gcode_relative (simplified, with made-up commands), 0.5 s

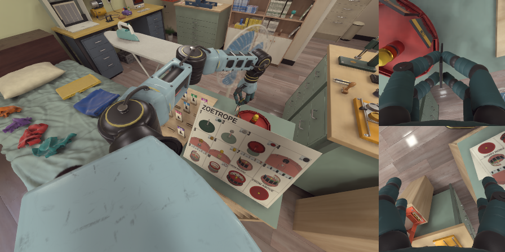R 418 -215 355, 0 0 -100, 0 100 0, 112, tips 19 -66 131, 19 66 131, -19 66 131, -19 -66 131. L 595 354 147, 0 0 -100, -14 99 0, 0, tips 18 6 130, 19 -8 131, -19 -8 130, -19 6 130. Base. Head 59 54. Camera 92 63 624, 30 50 -81, 85 -52 0

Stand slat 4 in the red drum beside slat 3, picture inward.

T2 G91 G1 X1.1 Y-7.9 Z-3.2 A-0.5 B0.3 C0.0 S0.0
